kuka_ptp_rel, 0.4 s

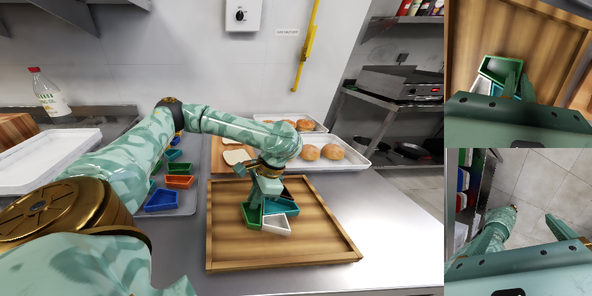R joints 170 72 -129 128 -104 125 -172, 348 -329 1087, 0 0 -100, -1 -100 0, 110. L joints 105 51 -96 117 137 -117 73, 418 236 914, -18 10 -98, 54 84 -1, 13. Torso joints 249. Base. Head 50 34. Camera 161 68 1303, 53 64 -56, 77 -64 0

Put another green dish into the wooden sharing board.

L: PTP_REL {A1 0.59, A2 0.06, A3 -0.07, A4 0.21, A5 0.65, A6 -0.24, A7 0.27}
L: GRIP(18.2)
